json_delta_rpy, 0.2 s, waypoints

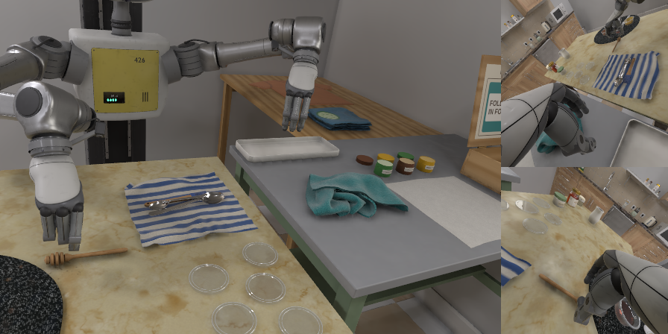R 828 -253 810, 0 0 -100, 100 -2 0, 16, tips 16 28 122, 18 73 123, 7 47 80, -11 43 71. L 671 289 940, -7 5 -100, -81 57 8, 48, tips 13 -19 134, 25 -82 135, 7 -83 135, -11 -83 132. Base. Camera 1417 -285 1245, -76 48 -44, 48 87 13

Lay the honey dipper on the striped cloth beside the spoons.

{"right": {"position": {"x": -0.6, "y": 0.8, "z": -6.4}, "rotation": {"roll": -0.1, "pitch": -0.2, "yaw": -0.3}, "thumb": {"thumb_x": 0.1, "thumb_y": 0.9, "thumb_z": 0.0}, "index": {"index_x": -0.1, "index_y": -0.1, "index_z": -0.1}, "middle": {"middle_x": 0.0, "middle_y": 0.1, "middle_z": 0.2}, "ring": {"ring_x": 0.0, "ring_y": 0.0, "ring_z": -0.7}}, "left": {"position": {"x": 0.0, "y": 0.1, "z": 0.0}, "thumb": {"thumb_x": 0.2, "thumb_y": -0.5, "thumb_z": -0.1}, "index": {"index_x": 0.1, "index_y": -0.4, "index_z": -0.1}, "middle": {"middle_x": 0.0, "middle_y": 0.0, "middle_z": 0.4}, "ring": {"ring_x": 0.0, "ring_y": -0.2, "ring_z": -0.2}}}
